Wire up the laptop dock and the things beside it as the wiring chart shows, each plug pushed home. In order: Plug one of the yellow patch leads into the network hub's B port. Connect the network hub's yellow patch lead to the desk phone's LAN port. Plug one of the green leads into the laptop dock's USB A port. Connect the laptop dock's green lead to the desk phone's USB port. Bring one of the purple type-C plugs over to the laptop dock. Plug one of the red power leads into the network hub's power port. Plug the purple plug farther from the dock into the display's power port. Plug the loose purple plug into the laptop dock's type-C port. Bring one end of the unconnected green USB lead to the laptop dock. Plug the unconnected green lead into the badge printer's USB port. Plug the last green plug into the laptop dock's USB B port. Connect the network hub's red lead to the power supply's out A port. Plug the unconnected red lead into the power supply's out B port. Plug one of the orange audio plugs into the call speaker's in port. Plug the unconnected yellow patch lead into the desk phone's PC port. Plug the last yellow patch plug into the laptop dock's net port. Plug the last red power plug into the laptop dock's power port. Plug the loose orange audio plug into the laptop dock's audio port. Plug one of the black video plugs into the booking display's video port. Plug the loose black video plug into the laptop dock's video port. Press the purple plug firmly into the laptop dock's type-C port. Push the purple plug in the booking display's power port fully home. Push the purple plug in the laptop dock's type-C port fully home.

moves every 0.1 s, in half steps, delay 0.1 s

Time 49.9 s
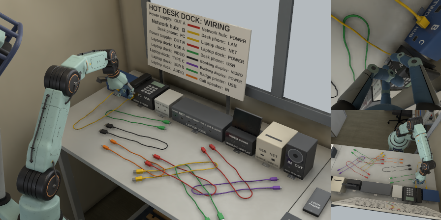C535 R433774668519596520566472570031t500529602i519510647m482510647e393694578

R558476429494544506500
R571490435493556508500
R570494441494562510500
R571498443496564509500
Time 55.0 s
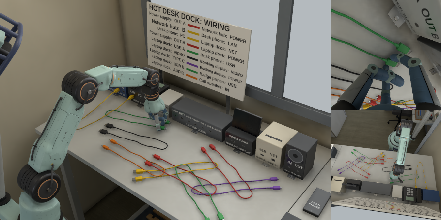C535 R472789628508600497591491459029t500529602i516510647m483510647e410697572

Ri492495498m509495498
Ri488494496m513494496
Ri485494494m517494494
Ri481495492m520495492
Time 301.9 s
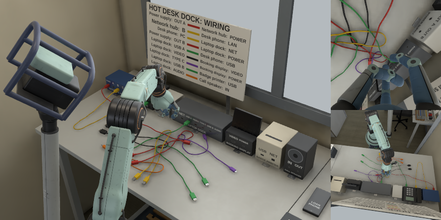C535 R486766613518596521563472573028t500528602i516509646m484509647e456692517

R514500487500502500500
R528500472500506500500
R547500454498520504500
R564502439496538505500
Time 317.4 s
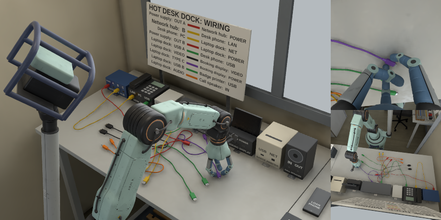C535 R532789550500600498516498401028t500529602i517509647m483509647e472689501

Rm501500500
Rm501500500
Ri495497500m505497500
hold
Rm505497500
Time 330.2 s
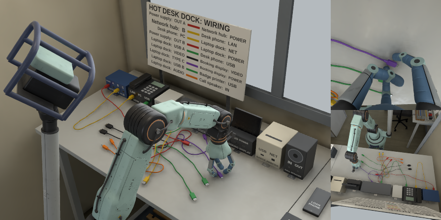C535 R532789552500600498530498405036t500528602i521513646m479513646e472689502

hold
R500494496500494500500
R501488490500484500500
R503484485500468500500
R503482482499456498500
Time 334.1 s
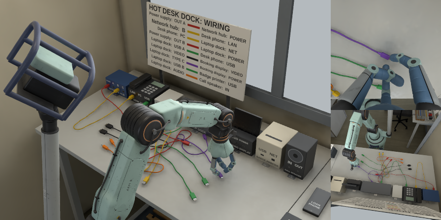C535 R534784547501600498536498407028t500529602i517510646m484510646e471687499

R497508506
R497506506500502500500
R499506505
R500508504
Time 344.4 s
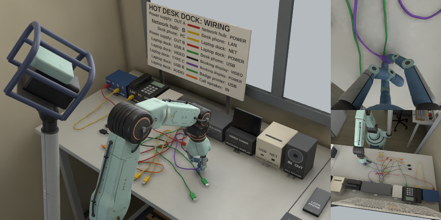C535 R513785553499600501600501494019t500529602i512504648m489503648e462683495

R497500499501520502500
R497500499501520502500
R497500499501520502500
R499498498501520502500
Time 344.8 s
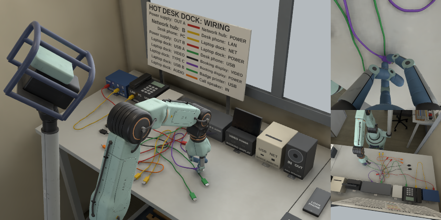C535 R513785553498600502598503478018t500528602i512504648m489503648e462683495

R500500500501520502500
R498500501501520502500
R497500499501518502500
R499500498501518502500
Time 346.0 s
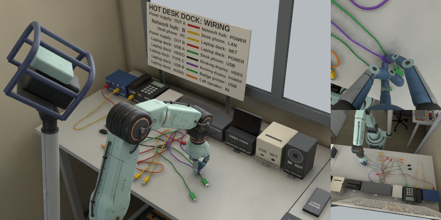C535 R511786553494600506572509431018t500528602i512504648m489503648e461682494

hold
hold
hold
R500502500
R501502502
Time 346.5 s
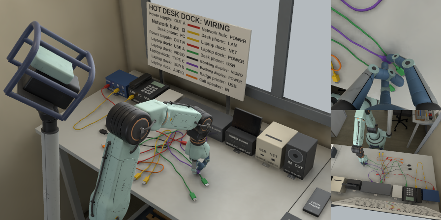C535 R511786552494600507568509427019t500529602i512504648m489503648e461682494

R502504503
hold
R500504500
R500504500
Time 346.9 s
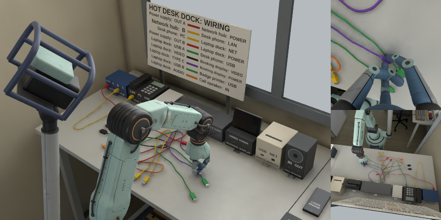C535 R511787553494600507568509427018t500528602i512504648m489503648e462682494

R500504500
R500504500
hold
hold
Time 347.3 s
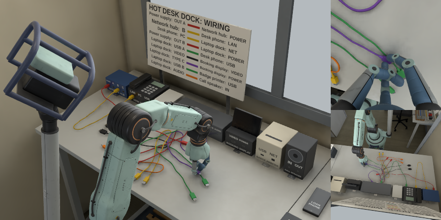C535 R511787553494600507568509427019t500529602i512503648m489503648e462682494

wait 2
R500504500496502498500
R500504500493502495500
R500504500492500493500
R499506503491498492500
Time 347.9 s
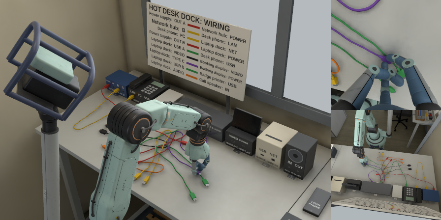C535 R511788553496600504567506426018t500528602i512503648m489503648e462682495

R499506503489500490500
R499502503491500492500
R500502500494500494500
R500502500
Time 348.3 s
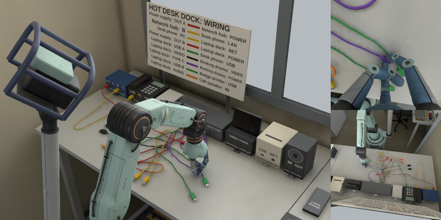C535 R511788553503600497567496426018t500529602i511503648m489503648e462683496

hold
hold
R500502500499500498500
R498502501494500494500
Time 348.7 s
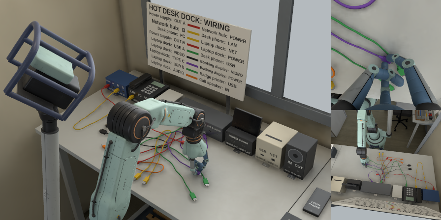C535 R511788553504600496567494426018t500528602i511503648m489503648e462683496

R499502503491500492500
R499502503489500490500
R498502501489500490500
R498502501491500492500
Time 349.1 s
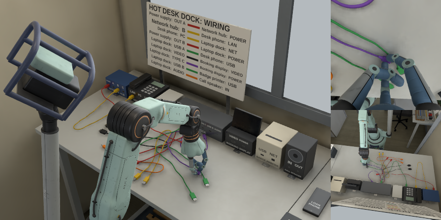C535 R511788553510599490567485427018t500528602i511503648m489503648e461683498

R499502503491500492500
R498504501489500490500
R498504501491500492500
hold
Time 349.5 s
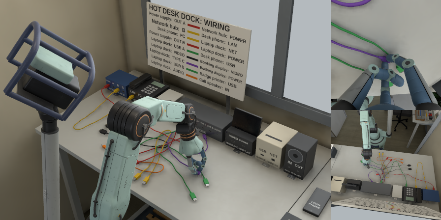C535 R511788553517597482565475428018t500529602i511503648m490503648e461684500

hold
hold
R500504500
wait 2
Ri510506500m490506500
Ri511506499m489506499
Ri511506498m489506498
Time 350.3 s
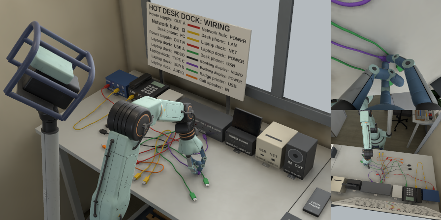C535 R511788553518597481565474429018t500529602i511504647m490504647e461684501

Ri507504500m493504500
Ri500501501m500501501
Ri497500501m503500501
Ri496499500
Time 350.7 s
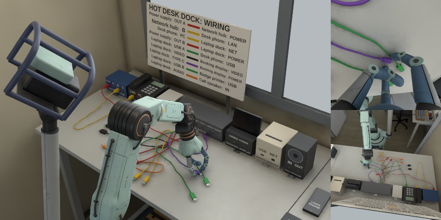C535 R511789553518597481565474429034t500529602i521510646m480510646e461685501

Ri497499500
hold
hold
R500496500
R498492501502498503500
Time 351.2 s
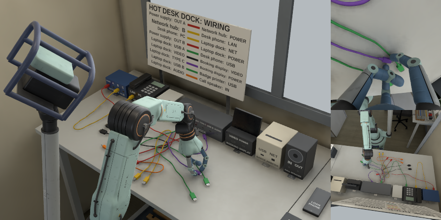C535 R511789553518597481565474429029t500528602i517509647m483510646e461685501

R494488506508496507500
R491488508513494511500
R487490510515492517500
R488494512516490519500
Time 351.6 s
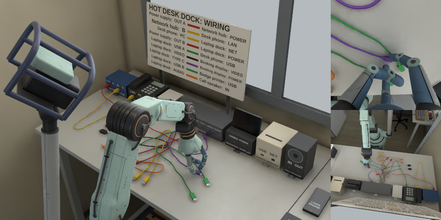C535 R510786554514598487568481429029t500529602i517509647m483510646e460683498

R488496512515490517500
R487498510512494512500
R491500508507498508500
R494500506
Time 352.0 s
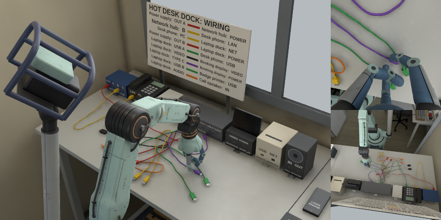C535 R507785557503600498574497433028t500528602i517509647m483510646e460682496

hold
hold
hold
R500502500
R500504500
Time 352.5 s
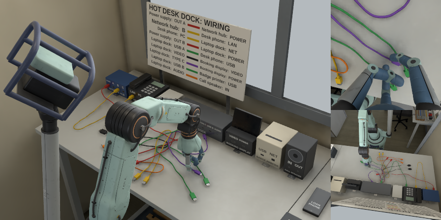C535 R506785558501600499574499433029t500529602i517509647m483510646e460683496

R500508500499498498500
R500510500
R497512499500500500500
R497512499
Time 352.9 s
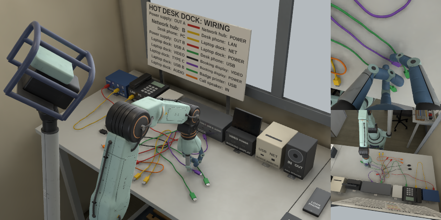C535 R506787558502600499575498434029t500528602i517509647m483510646e461683497

R500510500
R501510502
R500512500
R500500500i500501500
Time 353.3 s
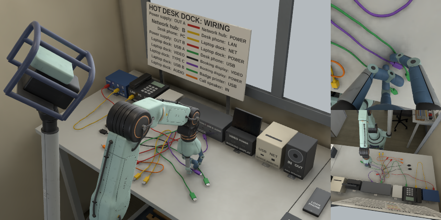C535 R506789558502600499574498433028t500528602i516509646m483510646e461683498

Ri500502501m501500502
hold
Ri500500501m500500501
Ri500499500
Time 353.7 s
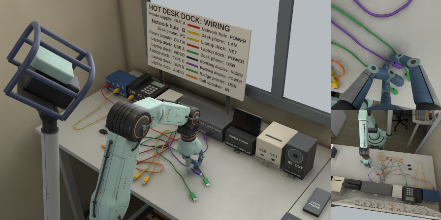C535 R506789558501600499574498433028t500529602i517511647m484509647e461683498

Rm499501499
Ri500499499m498501499
R500500500i500498499
R502496499
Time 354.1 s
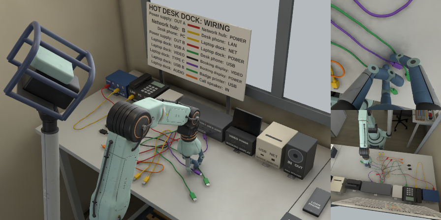C535 R506789558501600499574498433028t500528602i516510646m483510646e461683498

R505496497i501500500m501500500
R504498495i500501500
hold
hold
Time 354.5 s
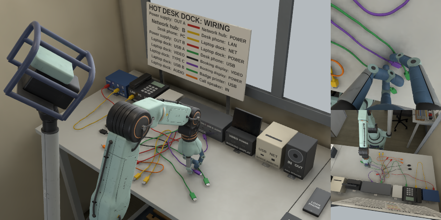C535 R506788557501600499574498433028t500529602i517509646m483510646e461683497

R500502500
R502504499
R504504495
R509502492
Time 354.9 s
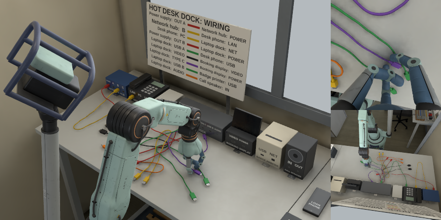C535 R506789557501600499574498433028t500528602i516509646m484510646e461683497

R513500490
R513500490m500500501
R512500488
R512500488
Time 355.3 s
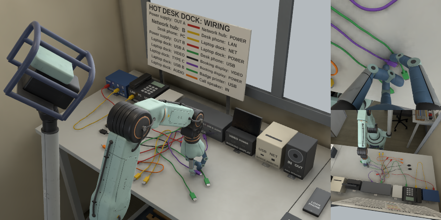C535 R509789555501600499575498433028t500529602i516509646m484510646e462683497

R509502492m499500501
R505502497m498500501
Rm498501501
Rm497503501
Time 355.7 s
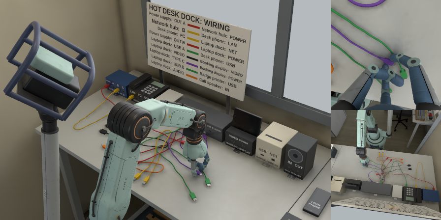C535 R511789554501600499574498433027t500528602i516509646m484508647e462683496

Rm497505501
Rm497506501
Rm497506501
Rm498505501
Rm499502501
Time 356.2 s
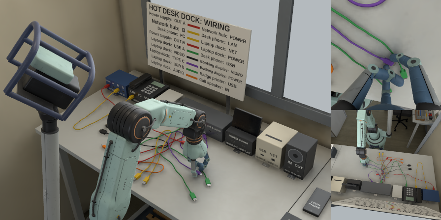C535 R511789554501600499574498433029t500528602i516509646m483511647e462683497

Rm500499501
R500500500m501497501
Rm501495501
Rm501493500
Rm501493499
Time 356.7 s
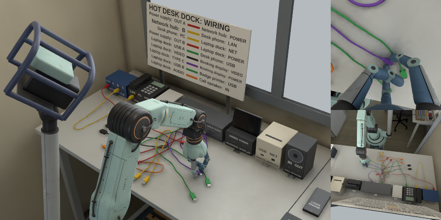C535 R511789553501600499574498433028t500529602i516509646m483510647e462683496

Rm500496499
Ri492496500m502500499
Rm512499499
Rm508500500
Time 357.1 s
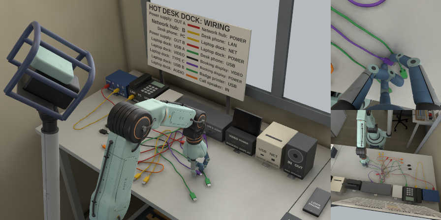C535 R511789554501600499574498433025t500528602i515508646m485504646e462683496

Ri494497500m509500500
Ri490495498m512501498
Ri486494496m515501496
Ri483493493m518502494
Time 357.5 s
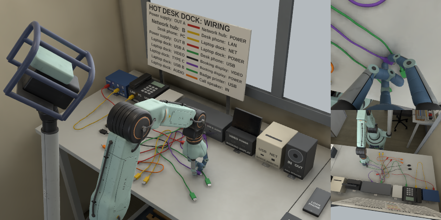C535 R511788553502600499574498433021t500528602i513506649m488504649e462683496

Ri480493490m520502491
Ri479493488m520504490
hold
R500504500
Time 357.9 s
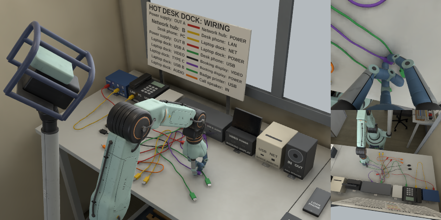C535 R511788553502600499574498433020t500529602i512505649m488505649e462683496

hold
hold
hold
hold
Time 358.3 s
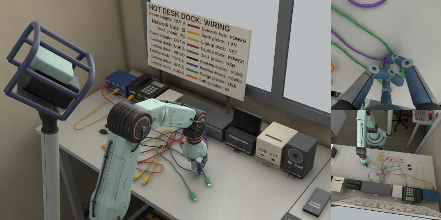C535 R511789553502600499574498433020t500528602i512502648m489508648e462683496

hold
hold
hold
hold
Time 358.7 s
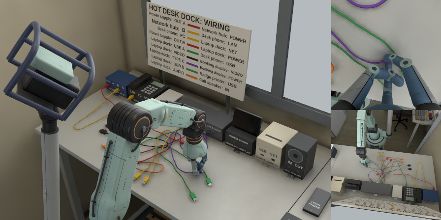C535 R511789553501600499574498433018t500529602i504495643m493515647e462683496

Ri514512508m489488502
Ri516510509m487491504
Ri515508508m489493503
R500498500i511508506m498496500
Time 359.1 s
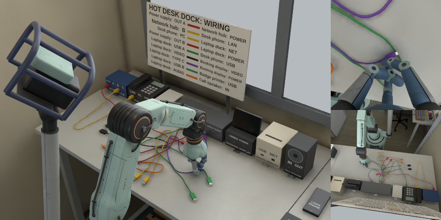C535 R511789553501600499574498433011t500529602i500499642m494509646e462683496

R504486502i514511507
R507474505500492500500i516513508
R507476505500468500500
R506486503500444500500i499499500
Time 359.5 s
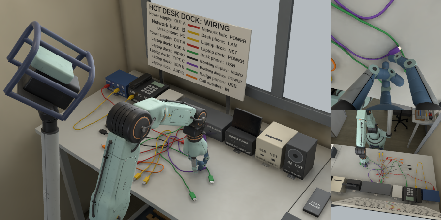C535 R511786554502600499576498435022t500528602i515510650m491505646e461683496

R506492503500432500500i491493496
R506494503500428500500i490492495
R506496503500426500500
R506496503500428500500
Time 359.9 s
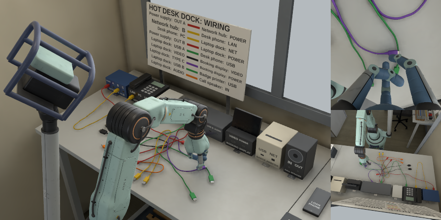C535 R513783555502600500598498479019t500529602i512507648m491505646e461682495

R507496505500436500500
R507498505500446500500i499499500
R507498505498464501500
R507498505498482501500
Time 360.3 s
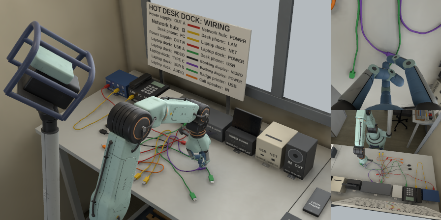C535 R514782556501600501596498527016t500528602i509505647m491505646e462683496

R505500501500494500500
hold
hold
Ri502501500m498501500
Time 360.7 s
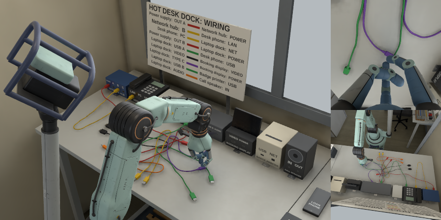C535 R515782556501600501594499535016t500529602i509505647m491505646e463683497

Ri508505500m492505500
hold
hold
hold
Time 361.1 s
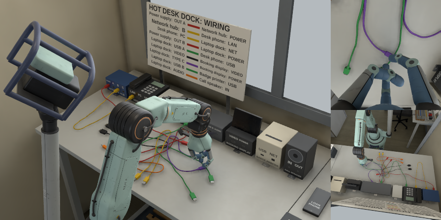C535 R515782556501600501594499535026t500529602i515509647m485509646e463683497

hold
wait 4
R498502501
R498506504
R498510504
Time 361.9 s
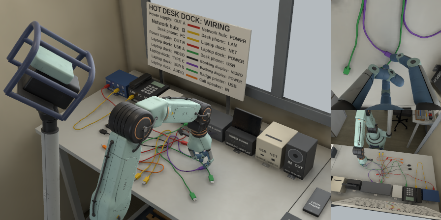C535 R515782556501600501594499535028t500529602i517510647m483510646e463683497

R497510502499502498500
R497508502
R497508502500502500500
R497510502502502499500
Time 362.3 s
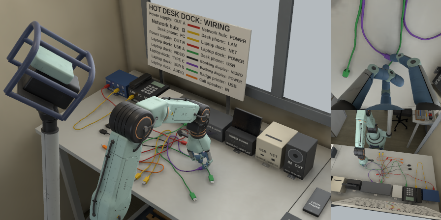C535 R515784557502600500594498534028t500529602i517510647m483510646e463684497

R497510502502502499500
R497510502500502500500
R498510501
R500508500
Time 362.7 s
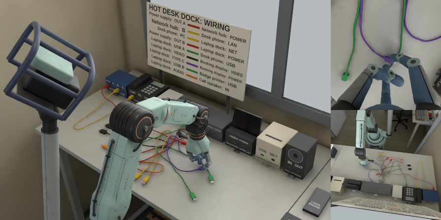C535 R514787557502600501595498532028t500528602i517510647m483510646e463684498

R500508500
R500510500
R500510500
R500508500
